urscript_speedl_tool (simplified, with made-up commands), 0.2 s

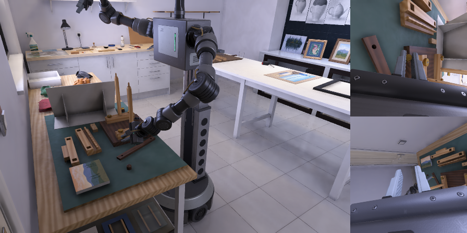R -540 19 1425, -13 51 -85, -36 78 52, 28. L -259 629 1036, -75 55 36, -17 -69 71, 13. Base. Camera 736, 1 43 90, 100 -1 0

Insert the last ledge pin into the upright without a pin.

right: speedl(in_tool([0.000, 0.000, 0.000, 0.00, 0.00, 0.00]), a=5)
right: rq_move(191)
left: speedl(in_tool([-0.046, 0.018, -0.039, -0.13, 0.19, -1.32]), a=5)
left: rq_move(255)
set_base([0.000, 0.000, 0.00])
